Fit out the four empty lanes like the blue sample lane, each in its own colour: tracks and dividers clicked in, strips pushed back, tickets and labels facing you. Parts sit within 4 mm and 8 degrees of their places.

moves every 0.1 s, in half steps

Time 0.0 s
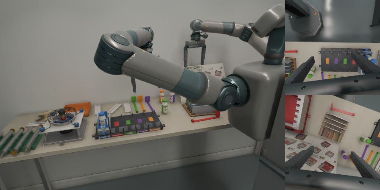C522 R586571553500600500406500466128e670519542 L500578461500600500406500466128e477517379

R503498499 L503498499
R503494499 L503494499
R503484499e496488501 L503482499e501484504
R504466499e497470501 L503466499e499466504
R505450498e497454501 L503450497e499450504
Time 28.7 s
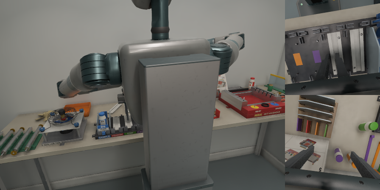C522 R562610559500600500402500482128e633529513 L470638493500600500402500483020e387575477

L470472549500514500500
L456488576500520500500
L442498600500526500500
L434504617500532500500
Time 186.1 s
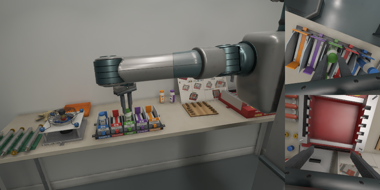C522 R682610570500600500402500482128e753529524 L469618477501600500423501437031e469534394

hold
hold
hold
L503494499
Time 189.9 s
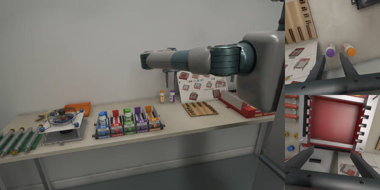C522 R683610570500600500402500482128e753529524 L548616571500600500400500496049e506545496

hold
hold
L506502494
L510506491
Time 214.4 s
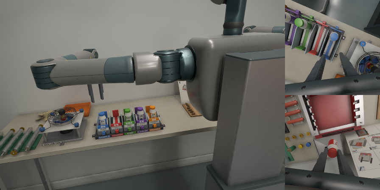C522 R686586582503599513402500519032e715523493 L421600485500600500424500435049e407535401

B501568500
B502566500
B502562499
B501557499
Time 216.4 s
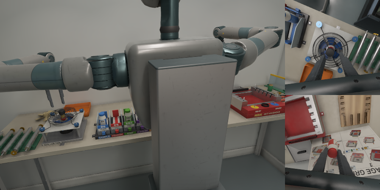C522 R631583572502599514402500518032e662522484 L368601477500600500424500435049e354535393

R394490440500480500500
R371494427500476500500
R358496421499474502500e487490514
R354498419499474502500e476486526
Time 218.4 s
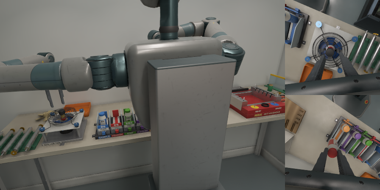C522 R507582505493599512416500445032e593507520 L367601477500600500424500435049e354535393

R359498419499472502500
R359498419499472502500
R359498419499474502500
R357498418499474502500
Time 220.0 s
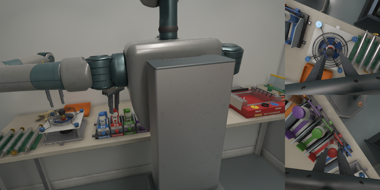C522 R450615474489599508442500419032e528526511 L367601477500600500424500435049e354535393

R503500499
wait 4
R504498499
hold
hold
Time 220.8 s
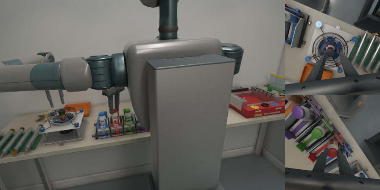C522 R450615474488599508441500419032e528527511 L368601477500600500424500435049e354535393

hold
R504502499500498500500
R506508500500496500500
R506512500
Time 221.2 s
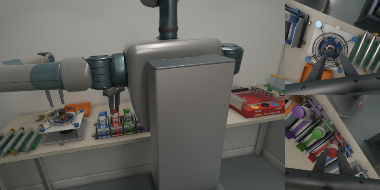C522 R450616474488599507443500418032e528527512 L368601477500600500424500435049e354535393

R504510499
R503506499
R503504499
hold
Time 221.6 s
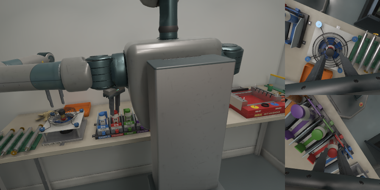C522 R450618474488599508443500418032e528528512 L368601477500600500424500435049e354535393

hold
R503500497500500500517
hold
hold
hold
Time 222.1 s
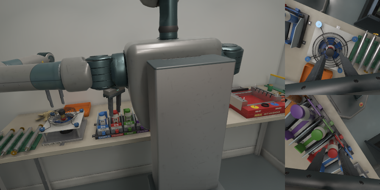C522 R450618474489599507443500418049e528528512 L368601477500600500424500435049e354535393

R503496499
R503482499
R503464499
R506434496499504502500
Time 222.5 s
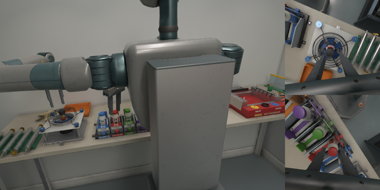C522 R450614474489599507443500418049e529527512 L368601477500600500424500435049e354535393

R509408493497510501500
R520390484496528499500
R532390475493546495500
R545412463489566494500
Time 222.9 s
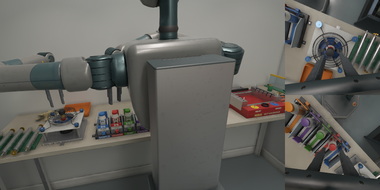C522 R454596471491599507428498430049e531516512 L368601477500600500424500435049e354535393

R551440458487578493540
R551470456486580491540e506472496
R550488460489574490540
R538496469491556490540
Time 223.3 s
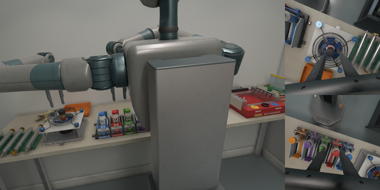C522 R461591465497600503406498466049e533510511 L368601477500600500424500435049e354535393

R527498478494538494540
R515498488497520497540
R508498494499508497533
hold
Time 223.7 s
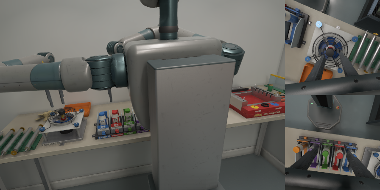C522 R465591463500600500402500483100e533509511 L368601477500600500424500435049e354535393

hold
hold
hold
hold
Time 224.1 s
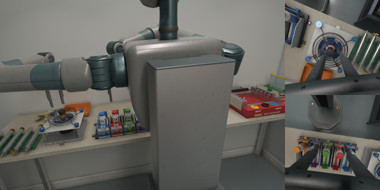C522 R465591463501600500402501482100e533509511 L368601477500600500424500435049e354535393

hold
hold
hold
hold
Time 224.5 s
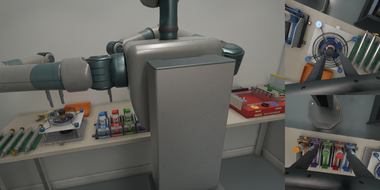C522 R465591463500600500402501482100e533509511 L368601477500600500424500435049e354535393

done
